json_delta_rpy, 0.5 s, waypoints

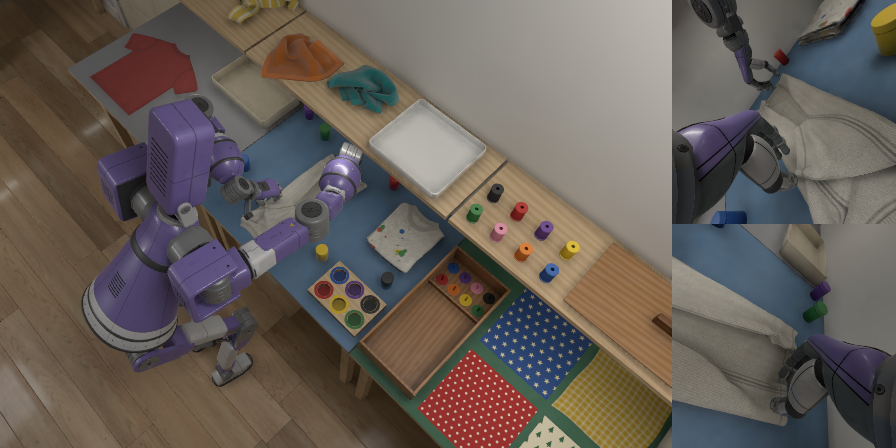R 683 -14 767, 13 -30 -95, 27 93 -26, 31, tips 15 24 124, 21 70 125, 4 70 125, -13 71 121. L 407 80 776, 3 23 -97, -99 16 0, 29, tips 15 -25 125, 21 -69 126, 4 -69 125, -13 -70 122. Base. Camera -7 -773 2353, 30 36 -88, 78 -62 1

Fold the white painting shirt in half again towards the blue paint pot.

{"right": {"position": {"x": 11.7, "y": -22.4, "z": 18.0}, "rotation": {"roll": 11.7, "pitch": 1.9, "yaw": -29.6}, "grip": 0.42, "thumb": {"thumb_x": 0.1, "thumb_y": -5.2, "thumb_z": 0.0}, "index": {"index_x": 0.0, "index_y": 4.8, "index_z": 0.0}, "middle": {"middle_x": 0.0, "middle_y": 4.8, "middle_z": 0.0}, "ring": {"ring_x": 0.0, "ring_y": 4.2, "ring_z": 0.0}}, "left": {"position": {"x": 136.2, "y": 22.8, "z": 21.1}, "rotation": {"roll": -7.5, "pitch": 0.1, "yaw": -2.9}, "grip": 0.42, "thumb": {"thumb_x": 0.1, "thumb_y": 5.5, "thumb_z": 0.0}, "index": {"index_x": 0.0, "index_y": -5.4, "index_z": 0.0}, "middle": {"middle_x": 0.0, "middle_y": -5.4, "middle_z": 0.0}, "ring": {"ring_x": 0.0, "ring_y": -4.8, "ring_z": 0.0}}}
